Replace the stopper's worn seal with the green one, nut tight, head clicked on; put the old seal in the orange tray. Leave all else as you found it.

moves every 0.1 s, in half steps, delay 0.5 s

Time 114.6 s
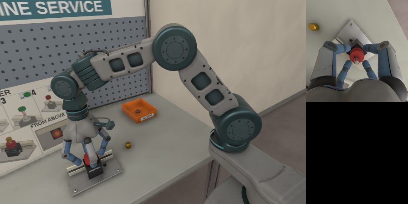C528 R442608359500600500429500430056t500463657i538500657m500538657r462500657e511521357

R502498500500390502500
R500498500500390500500e504508503
R498500500500398500500
R500502500500436500500
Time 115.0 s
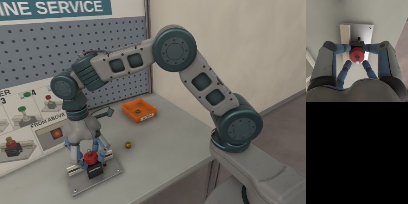C528 R442608359500600500502500400056t500463657i538500657m500538657r462500657e511522357

R502500500500476500500
hold
hold
R500500500500504500500t500505500i495500500m500495500r506500500
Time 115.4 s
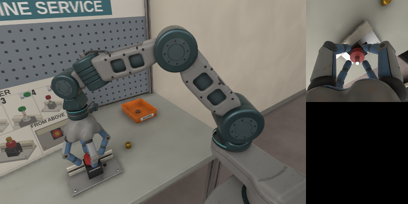C528 R442608359500600500573500432056t500463657i538500657m500538657r462500657e512523357

R500500500500508500500t500511500i489500500m500489500r512500500
R500500500500522500500t500511500i489500500m500489500r512500500
R500500500500542500500t500507500r504500500
R500500500500570500500t500507497i487500495m500487495r513500495
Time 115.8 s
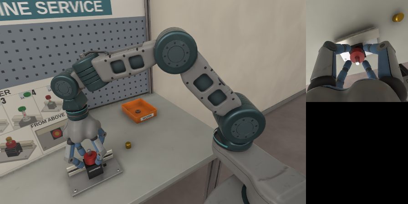C528 R443608360500600500585500447056t500463657i538500657m500538657r462500657e512523357

R500500498500594500500t500519489i470500483m500469483r531500482
R500500498500604500500t500530481i456500469m500456468r544500468
R500498498500606500500m500456469r544500469
R500498498500606500500m500457470r543500470e500500500
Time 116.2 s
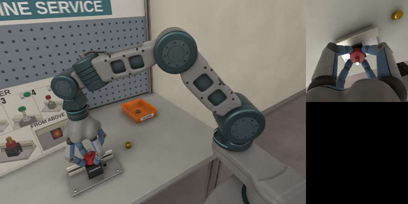C528 R443608360500600500578500437039t500472658i530500658m500530658r472500658e512523357

R500496498500606500500
R500496498500606500500t500528484
R498498498500608500500
R498496498500608500500
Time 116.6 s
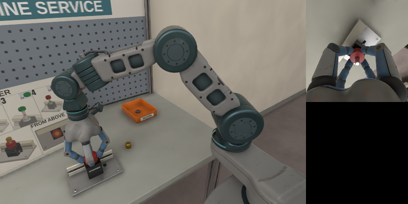C528 R443608360500600500521500402034t500474656i527500657m500527656r474500656e511522357

R498496498500606498500
R498496498500606498500
R498496498500606500500
R498496498500606500500e500500500
